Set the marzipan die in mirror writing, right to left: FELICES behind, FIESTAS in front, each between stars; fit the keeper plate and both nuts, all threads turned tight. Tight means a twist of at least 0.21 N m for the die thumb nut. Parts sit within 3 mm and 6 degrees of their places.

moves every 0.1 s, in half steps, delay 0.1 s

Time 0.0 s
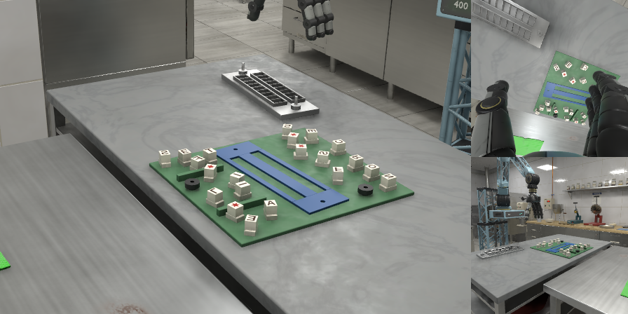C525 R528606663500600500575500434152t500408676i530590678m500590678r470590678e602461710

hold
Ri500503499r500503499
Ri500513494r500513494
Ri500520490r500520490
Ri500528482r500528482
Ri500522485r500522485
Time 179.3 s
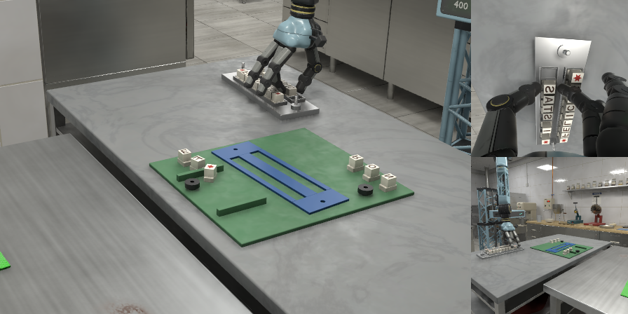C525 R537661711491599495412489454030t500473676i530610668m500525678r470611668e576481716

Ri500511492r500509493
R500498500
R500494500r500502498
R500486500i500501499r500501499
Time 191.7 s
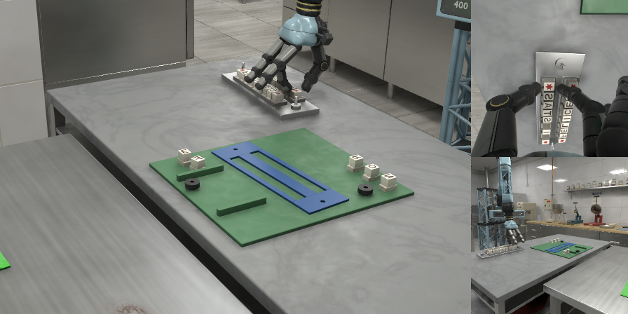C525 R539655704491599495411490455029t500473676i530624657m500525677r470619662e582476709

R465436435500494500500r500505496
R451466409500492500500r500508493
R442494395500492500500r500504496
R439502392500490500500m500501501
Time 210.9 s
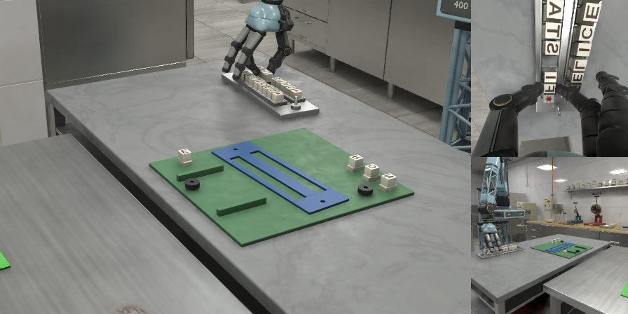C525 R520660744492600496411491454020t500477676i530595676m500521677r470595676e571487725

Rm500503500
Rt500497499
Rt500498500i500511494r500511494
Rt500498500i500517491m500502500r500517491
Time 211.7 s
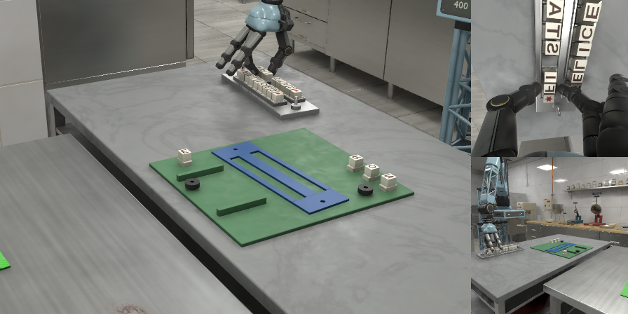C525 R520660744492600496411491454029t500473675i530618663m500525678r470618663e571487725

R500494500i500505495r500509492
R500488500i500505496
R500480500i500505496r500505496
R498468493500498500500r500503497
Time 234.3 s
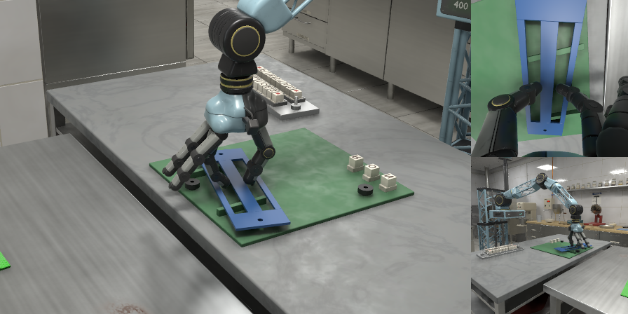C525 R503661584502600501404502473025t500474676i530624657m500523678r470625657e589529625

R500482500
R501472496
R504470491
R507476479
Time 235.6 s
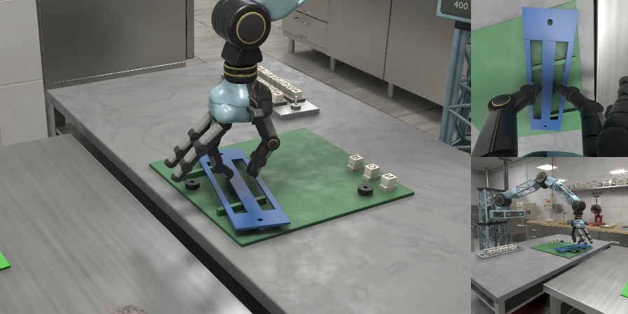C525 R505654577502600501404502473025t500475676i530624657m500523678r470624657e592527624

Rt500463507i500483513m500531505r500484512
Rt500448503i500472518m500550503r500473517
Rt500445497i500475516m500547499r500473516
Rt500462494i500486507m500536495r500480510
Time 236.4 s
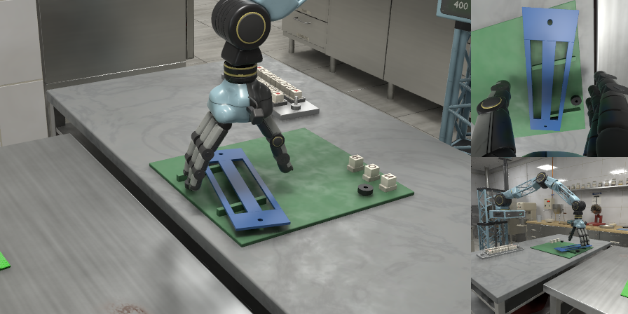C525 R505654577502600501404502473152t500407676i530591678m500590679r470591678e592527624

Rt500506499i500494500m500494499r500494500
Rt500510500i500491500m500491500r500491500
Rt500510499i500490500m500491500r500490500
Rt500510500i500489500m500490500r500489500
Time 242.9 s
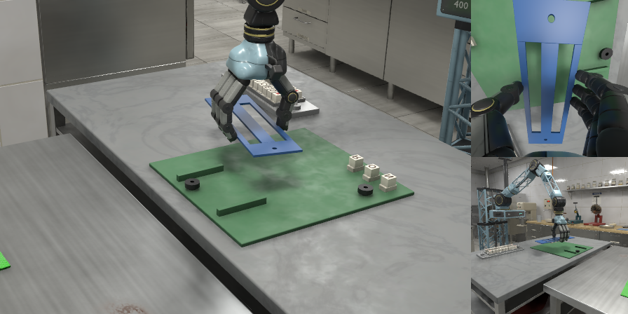C525 R512647620497600499406497467095t500438676i530555678m500555678r470555678e594496644

R512498608502496499500
R512498606502496499500e488470547
R512498606500496498500e487472550
R512498606500496500500
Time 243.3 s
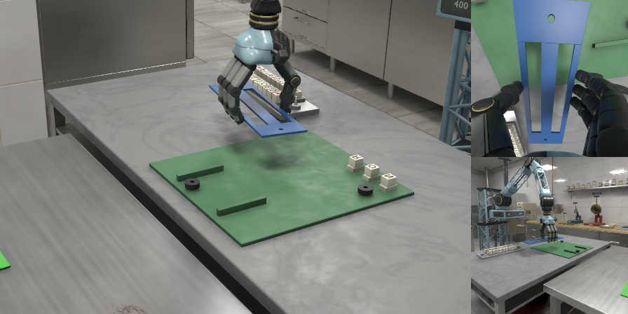C525 R515647643498600499407498464095t500438676i530555678m500555678r470555678e591489655

R514500607500496500500
R514498607502494499500
R514498607
R512500606500496498500
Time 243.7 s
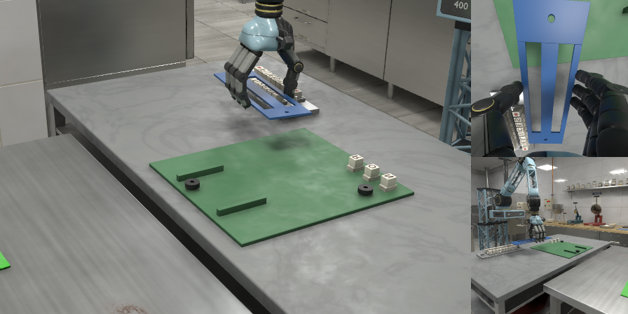C525 R518647666498600499408498460095t500438676i530555678m500555678r470555678e588483668

R512500606500496500500
R512498608500496500500
R514498607500496500500
R514498607502496499500
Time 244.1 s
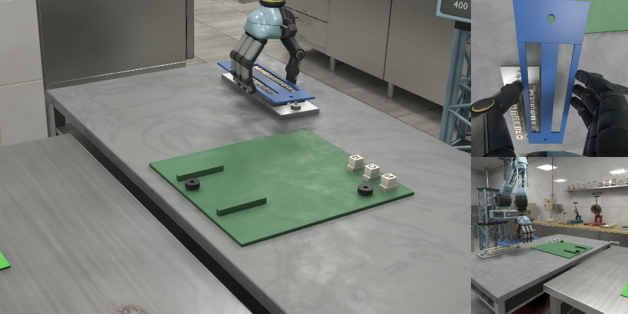C525 R522647689498600499410498457095t500438676i530555678m500555678r470555678e584479684

R514500607e487490559
R512504600500498500500e485494558
R510512583500498500500
R507522562
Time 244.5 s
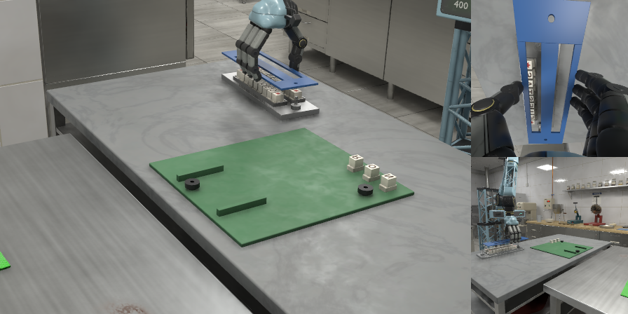C525 R525648711499600499411498455095t500438676i530555678m500555678r470555678e581478697

R504530534
R502530515
R501520504
R500508500
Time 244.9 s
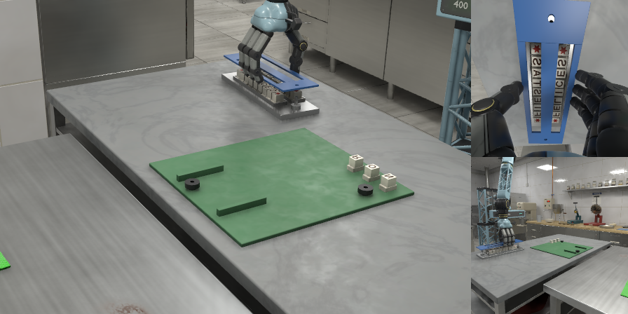C525 R525654718499600499411499455095t500438676i530555678m500555678r470555678e576482701

R500502500
hold
hold
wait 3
R501504496502500500500
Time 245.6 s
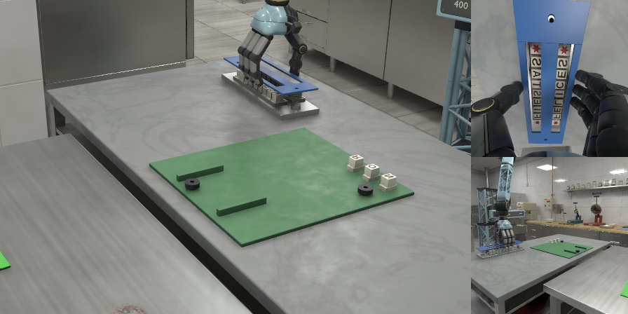C525 R525655718499600499411499455095t500438676i530555678m500555678r470555678e576482701

R501508494503500503500
R501508496
R500506498
R500506500
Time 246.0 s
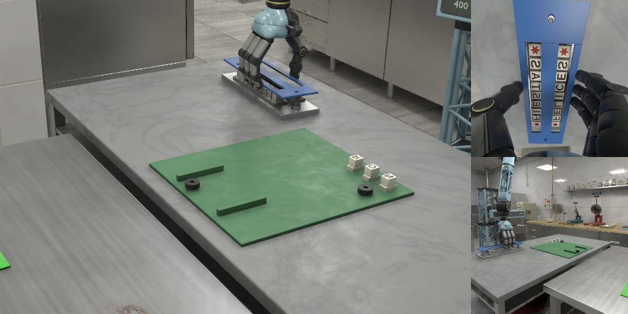C525 R525656717498600500411498455095t500438676i530555678m500555678r470555678e575483700

R500506500
R500506500
R500506500
R500508500
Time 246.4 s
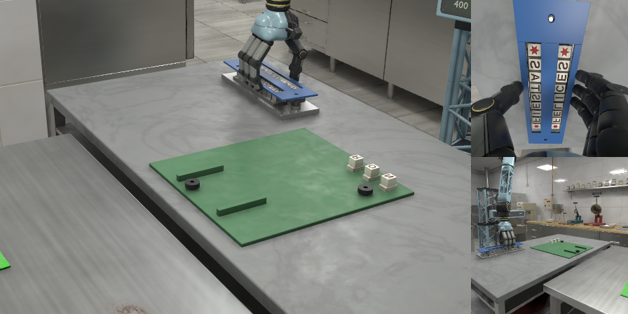C525 R525658717498600500411498455095t500438676i530555678m500555678r470555678e574484700

R500510500
R500510500
R500510500
R500510500
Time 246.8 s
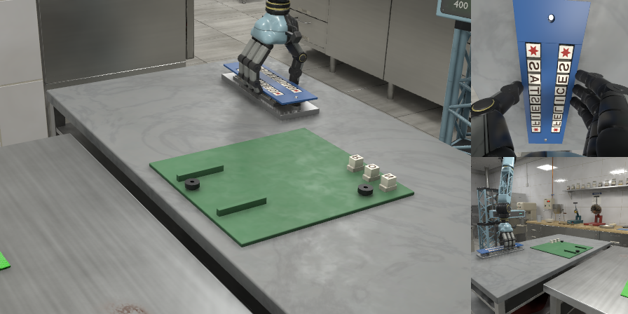C525 R525660717498600500411498455095t500438676i530555678m500555678r470555678e572486701

R500510500
R500508500
R502508500
R502508500
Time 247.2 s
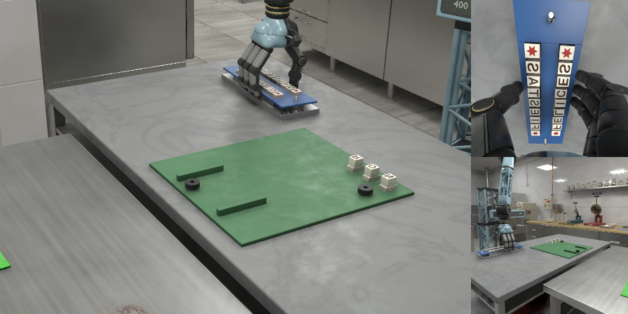C525 R525663717498600500411498455095t500438676i530555678m500555678r470555678e571487701

R500508500
hold
R500498500
hold
hold
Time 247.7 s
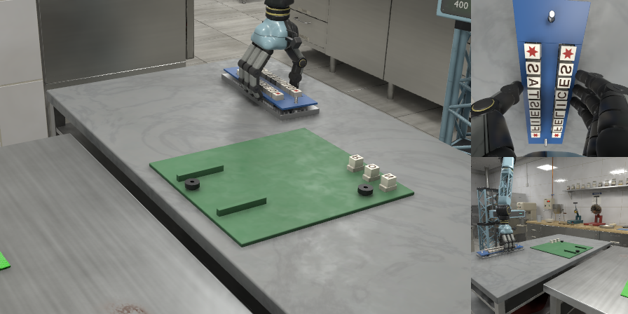C525 R525663717498600501411498455095t500438676i530555678m500555678r470555678e571488701

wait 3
R500500500t500517500i500494500m500491500r500494500
Rt500507503i500509502m500500502r500506501
Rt500489504i500531499m500513503r500530500
Rt500477502i500549492m500529501r500560485
Rt500473499i500557479m500531498r500554483
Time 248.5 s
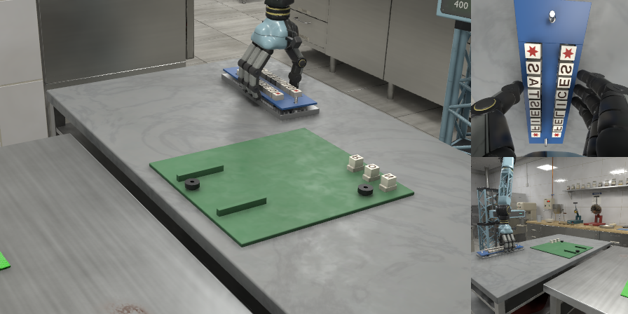C525 R525663717498600501411498455106t500434679i530574680m500563681r470573680e571488701

Ri500536483
Rt500490498r500517487
Rt500495499i500510492r500510492
Rt500496499
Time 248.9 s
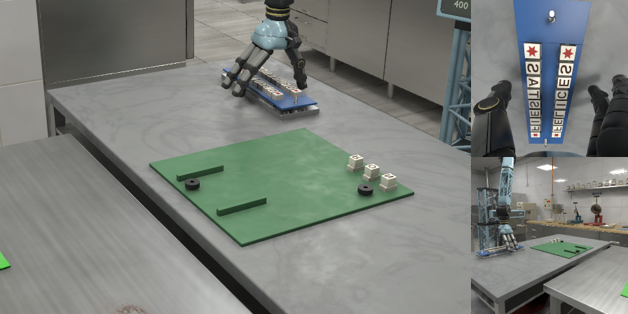C525 R525663717498600501411498455152t500411677i530618662m500590678r470620661e571488702

R500496498t500500499i500505496m500497500
R500484498t500505499m500494500
R500466498t500509499m500491500
R503440497500496498500t500510499m500490500
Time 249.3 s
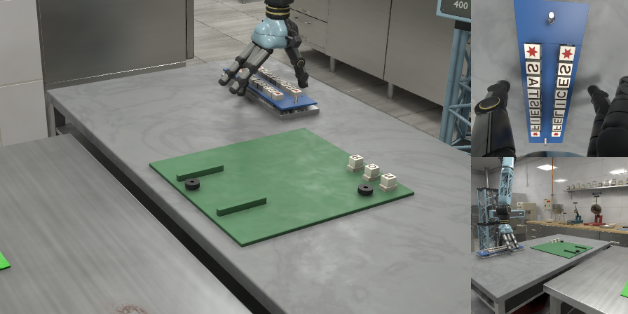C525 R525661717498600501411498455149t500413677i530625657m500585678r470625657e573485701

R506428485500492498500t500510500m500489500
R515440458500488500500t500508500m500489500
R521464435500484500500t500507500m500489500
R524484422500482498500t500506500m500489500
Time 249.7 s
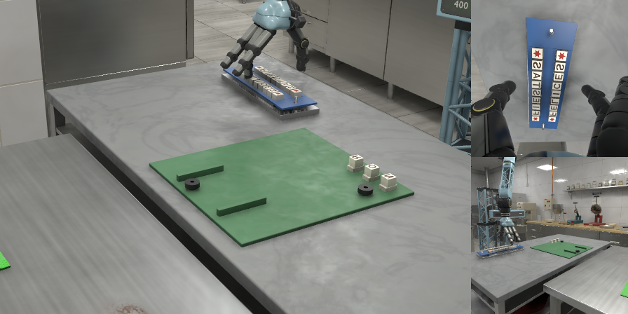C525 R527648711497600500414498449125t500424676i530625657m500572678r470625657e583476695

R527496418500482498500t500506500m500489500
R527502418500480498500t500507500m500489500
R527502418500478500500t500508500m500489500
R528500416498478500500t500508500m500489500
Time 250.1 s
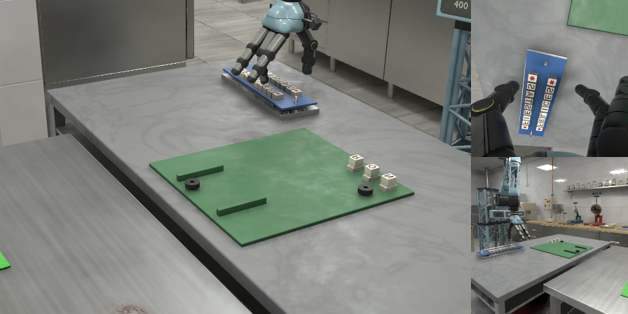C525 R533647694498600500423499437105t500431677i530625657m500559678r470625657e588475686

R527500416498476500500t500509500m500489500
R527500418500476500500t500509500m500488500
R527502418500476498500t500509500m500488500
R527502418500474498500t500509500m500488500e522504456
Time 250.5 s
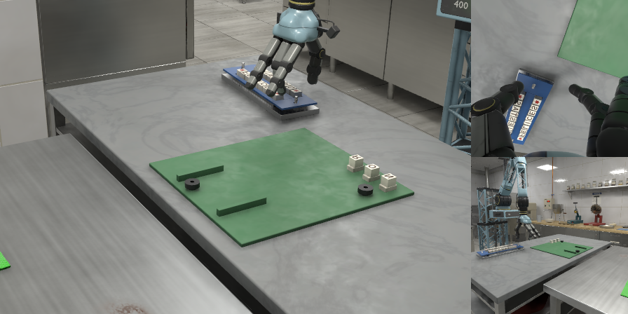C525 R538647676498600500435499424082t500440677i530625657m500545678r470625657e592475678

R527502418500474500500t500509499m500488499e522504456
R528500416498474500500t500509499m500494499e522502460
R527500418498474500500t500509500m500495500e520504464
R525500418500474500500t500510500m500496500e519506466
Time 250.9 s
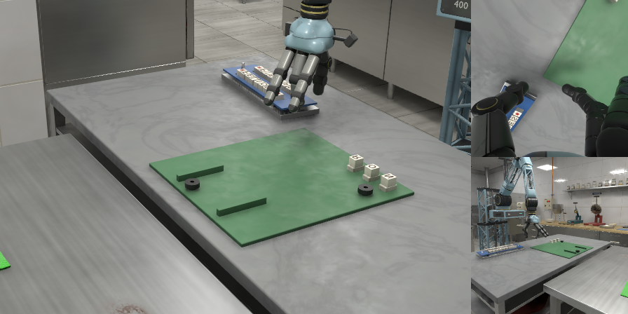C525 R544647658499600500451499413061t500450676i530625657m500534678r470625657e597476669

R527500418500474500500t500512500e519506466
R527502418500474500500t500512500e520508464
R527502418498474500500t500504500e518510463
R527502418499476498500t500507498i500498502m500487496r500498502e520510464
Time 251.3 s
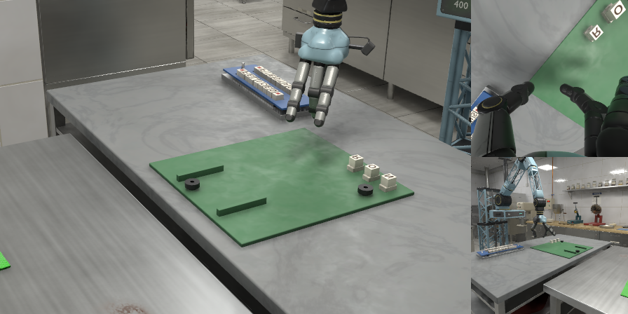C525 R549648640499600500469500405046t500461676i530625657m500530678r470625657e602477660

R527500418500476500500t500502500i500500499m500499500r500499500e519510466
R528500416500476500500t500505500m500502501e519510466
R527500416500478500500t500505499i500499500m500497500r500500499
R527502418500478500500t500500501i500503497m500503501r500503497
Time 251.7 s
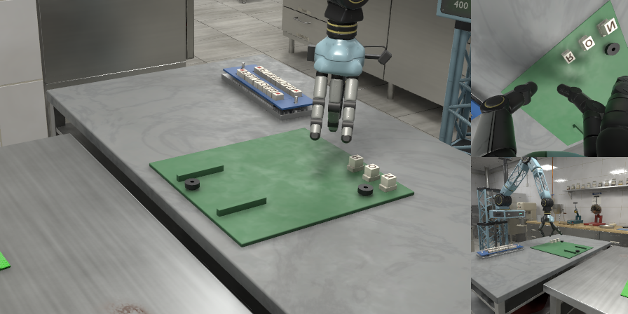C525 R555648622500600500487500401039t500465676i530621660m500528678r470620661e606480652

R527502418498478500500t500502500
R527500418498480500500i500505496m500505501
R527500420500482500500i500505496
R528502416500482500500t500501500i500505496
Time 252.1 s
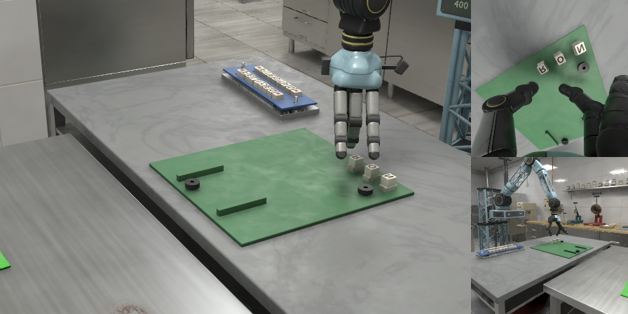C525 R560648604500600500503500400039t500467676i530622660m500529678r470620661e610483645

R527506420500484500500i500502498
R522516431498488500500
R517526449
R509530471500498500500
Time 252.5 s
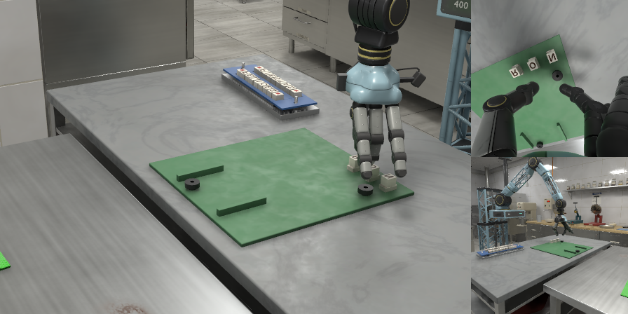C525 R566651588500600500513500401039t500468676i530624657m500530678r470620661e612489637

R503528488
R501518496
R500510500
hold
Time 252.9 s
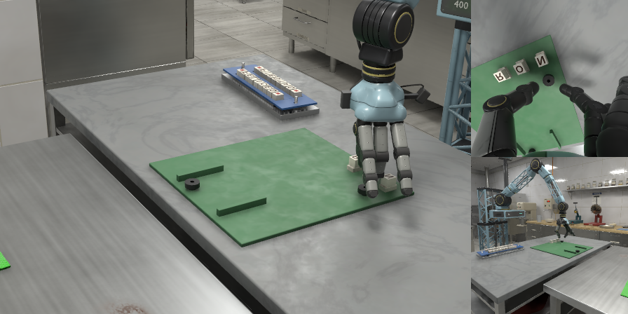C525 R566656585500600501514501401039t500468676i530625657m500530678r470620661e611492634

hold
hold
R498516501
R495534503498500501500
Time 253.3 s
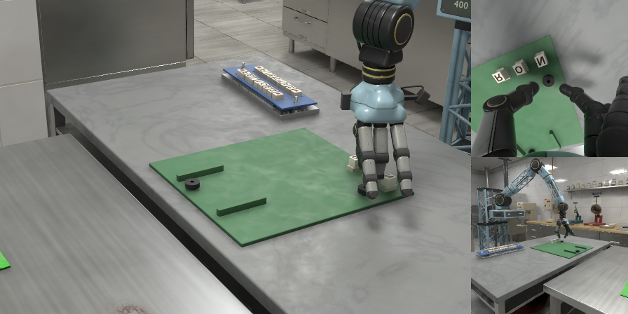C525 R566657585500600500514500401039t500468676i530625657m500530678r470620661e610493634

R495544503
R500540502
R500526500
R500514502
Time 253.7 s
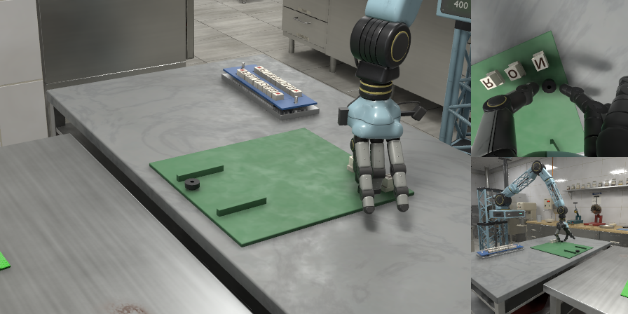C525 R566665585500600500514500401039t500468676i530625657m500530678r470620661e607498631

R500506502
hold
R500504500
Rt500499501
Rt500501500m500498500
Rt500504500m500495500
hold
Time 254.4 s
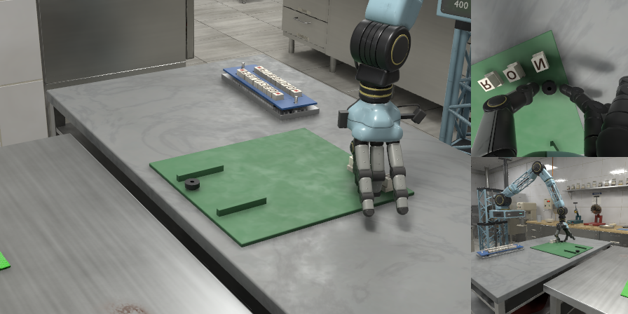C525 R566665585500600500514500401038t500468676i530625657m500529678r470620661e607498631

Rm500495500
Rt500504500m500495500
Rt500504500m500495500
hold
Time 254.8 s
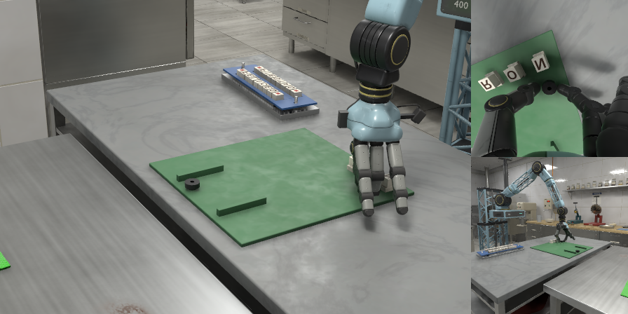C525 R566665586500600500514500401029t500471676i530625657m500523678r470620661e607498631

Rt500504500
Rt500504499i500499501m500493498
Rt500513496i500495504m500479492r500502499
Rt500522492i500493506m500466484r500498502
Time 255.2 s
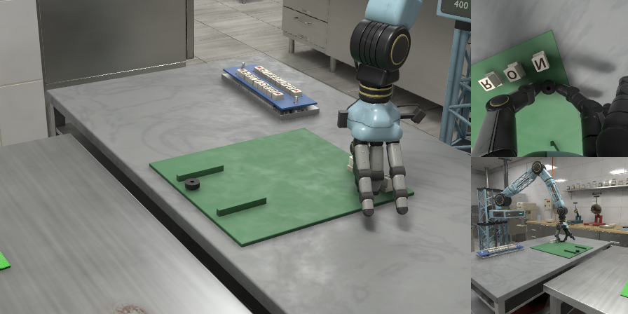C525 R566665586500600500514500401026t500472676i530624657m500521678r470620661e607498631

Rt500525490i500493506m500465482r500494505
Rt500526490i500492506r500492506
Rt500524491i500492506m500467484r500492506
Rt500523491i500492506m500468484r500494504
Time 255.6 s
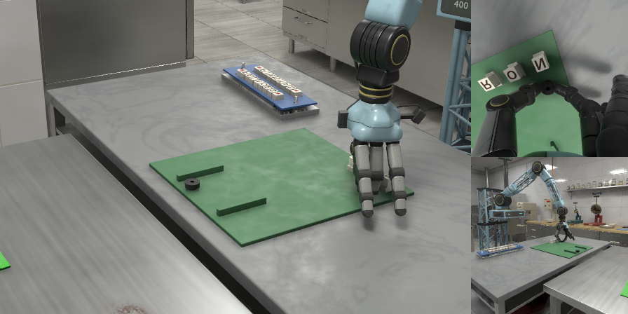C525 R566665586500600500514500401022t500474675i530615665m500518677r470614666e607498631

Rt500522492i500492505r500493504
Ri500492505m500469485r500494504
Ri500493504r500494504
R500500500i500493504m500470485r500494503
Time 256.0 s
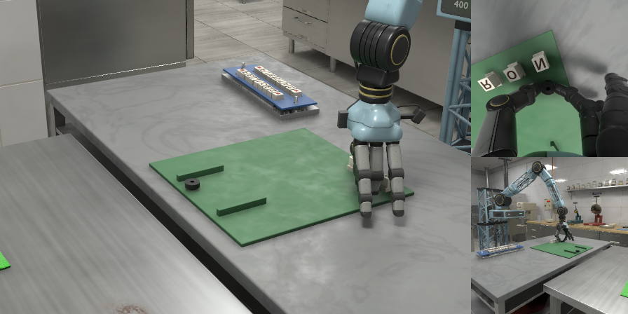C525 R566665586500600500514500401022t500474675i530606671m500519677r470606671e607498631

R500486500t500521492i500494503r500497502
R500462500498498500500e513474514
R501420504500488500500i500496502m500470486r500498501
R499394512500476500500i500496501r500499500
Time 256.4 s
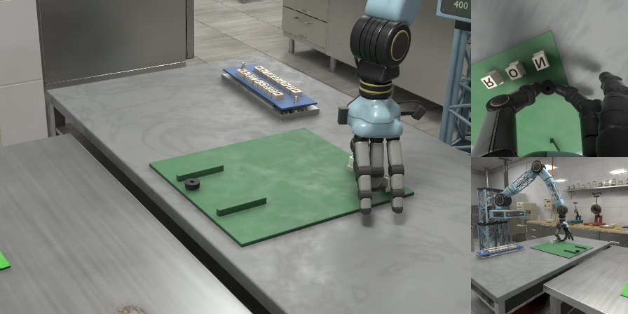C525 R566660586500600499515499401022t500474675i530599675m500519677r470603673e610492635

R488406547500462500500
R476438587500452500500i500497501r500499500
R468470611500446498500r500497501
R467490622502442499500
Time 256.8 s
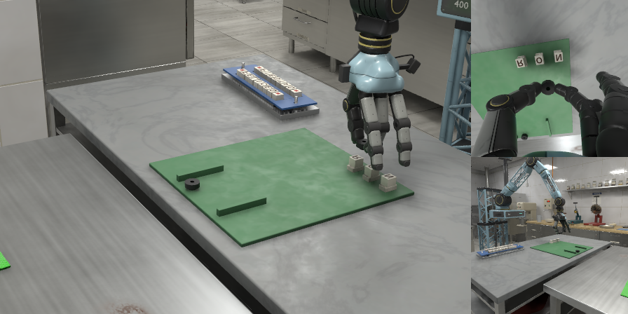C525 R563643598499600499544499410022t500474675i530595676m500519677r470601674e607479652

R468500620502440500500m500471486r500496502
R471502614500440500500r500496502
R472500609500442500500
R471500606500442500500
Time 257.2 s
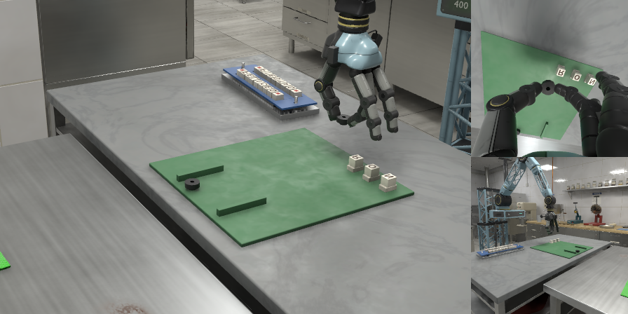C525 R556642624500600499579500439022t500474675i530595676m500519677r470596676e597474670

R472500602502442500500e471490575
R472502602502444500500e473492574
R474500601500446500500e474492578
R474500601500448500500
